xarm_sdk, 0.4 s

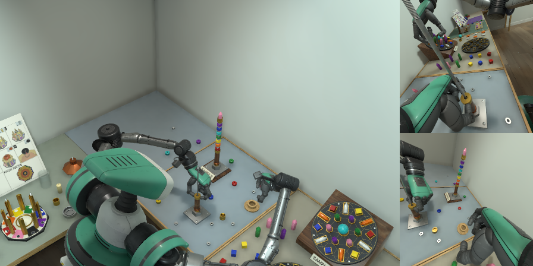R 585 -194 966, -22 22 -95, 70 71 0, 24, tips 17 20 106, 17 74 108, 6 44 74, -10 40 66, -21 40 59. L 456 5 864, -29 -13 -95, -43 90 1, 11, tips 18 -29 106, 18 -64 107, 7 -45 63, -10 -42 56, -22 -42 51. Base. Camera -414 -885 2257, 54 55 -64, 74 -68 4
right.set_servo_cartesian([585.1, -194.1, 966.3, 179.7, -18.4, 135.7])
right.set_gripper_position(215)
right.move_thumb(16.5, 19.8, 106.5)
right.move_index(16.8, 74.4, 107.9)
right.move_middle(5.7, 43.8, 74.1)
right.move_ring(-9.5, 40.0, 65.9)
right.move_little(-21.0, 39.5, 59.4)
left.set_servo_cartesian([456.3, 4.6, 863.5, 179.5, -18.6, -154.7])
left.set_gripper_position(95)
left.move_thumb(17.9, -28.8, 106.3)
left.move_index(17.6, -64.2, 107.5)
left.move_middle(6.6, -44.9, 63.2)
left.move_ring(-10.2, -42.1, 56.4)
left.move_little(-21.8, -41.8, 51.0)
base.move(0.0, 0.0, 0.0)

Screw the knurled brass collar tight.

right.set_servo_cartesian([585.1, -194.3, 966.2, 179.7, -18.4, 135.7])
right.set_gripper_position(218)
right.move_thumb(16.6, 19.2, 106.6)
right.move_middle(5.7, 43.8, 74.2)
right.move_little(-20.8, 39.5, 59.5)
left.set_servo_cartesian([455.0, 4.1, 863.6, 180.4, -18.2, -204.6])
left.set_gripper_position(0)
left.move_thumb(17.3, -33.7, 103.7)
left.move_index(18.7, -57.0, 105.0)
left.move_middle(6.6, -44.4, 63.2)
left.move_ring(-10.5, -41.9, 56.6)
left.move_little(-21.6, -42.3, 51.1)
base.move(-0.2, 0.0, 0.0)
